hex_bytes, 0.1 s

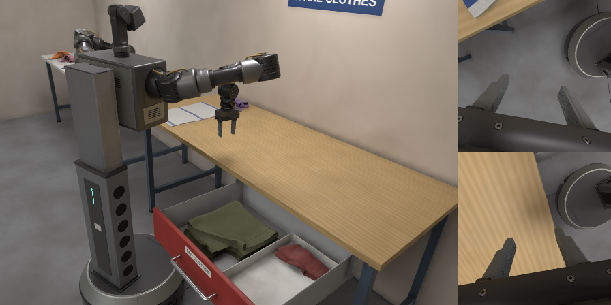R 14 649 1541, 0 100 0, -84 0 -54, 61. L -558 660 1997, 0 100 0, 5 0 -100, 76. Base. Camera 968, 2 44 90, 100 -4 0

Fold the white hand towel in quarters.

8008008008008008007328008008008008008004F780080089A
